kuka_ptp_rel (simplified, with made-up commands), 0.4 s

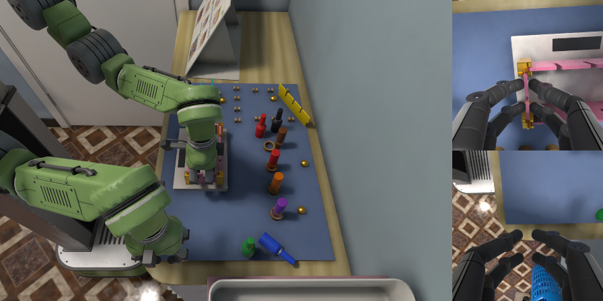R joints 20 -31 81 61 58 -145 37, 422 -322 998, 0 0 -100, 100 1 0, 11, tips 18 -14 147, 18 13 146, -18 14 146, -18 -14 146. L joints -38 21 29 53 132 131 75, 492 -120 950, -1 0 -100, 8 100 0, 4, tips 19 8 146, 18 -12 146, -18 -9 146, -18 10 146. Torso joints 812. Base. Camera 531 -461 1570, 2 55 -83, 100 -1 2

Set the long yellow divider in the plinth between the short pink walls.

R: PTP_REL {A1 -0.03, A2 -0.06, A3 0.05, A4 0.03, A5 0.01, A6 -0.02, A7 0.04}
R: GRIP(11.3)
L: PTP_REL {A1 1.73, A2 -1.76, A3 8.87, A4 -1.22, A5 -7.59, A6 9.72, A7 -11.46}
L: GRIP(27.5)
L: SET_thumb({thumb_x 0.0, thumb_y 10.2, thumb_z 0.0})
L: SET_index({index_x 0.0, index_y -7.5, index_z 0.6})
L: SET_middle({middle_x 0.0, middle_y -8.9, middle_z 0.0})
L: SET_ring({ring_x 0.0, ring_y 9.0, ring_z 0.0})
